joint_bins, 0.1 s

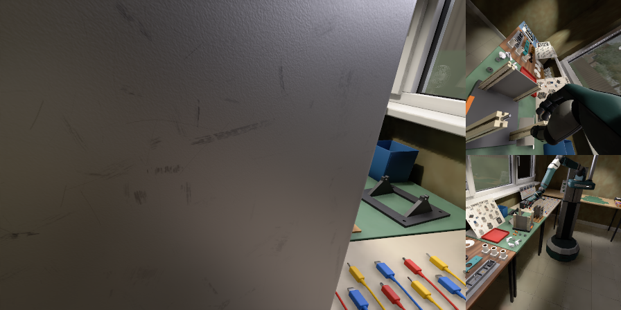R joints 58 67 88 -25 -19, 412 -563 923, -4 -31 -95, 72 -67 19, 22, tips 15 28 124, 24 65 126, 6 65 125. Torso joints 829. Base. Camera -206 -2 1095, 82 -45 -36, -47 -88 5

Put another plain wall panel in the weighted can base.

132 124 136 125 137 60 128 128 128 128 128 128 128 128 128 128 128 128 128
